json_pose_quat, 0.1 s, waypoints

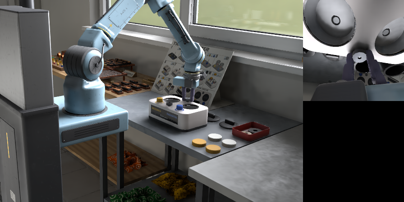R 516 -92 93, 1 1 -100, -43 91 0, 24. Base. Camera -598 -1191 556, 61 74 -29, 78 -63 2
{"arm": {"position": [0.516, -0.092, 0.093], "rotation": [0.007, -0.218, 0.976, 0.002], "gripper": 0.024}, "base": [0.000, 0.000, 0.000]}

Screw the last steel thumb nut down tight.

{"arm": {"position": [0.511, -0.096, 0.091], "rotation": [0.007, 0.004, 1.000, 0.002], "gripper": 0.016}}
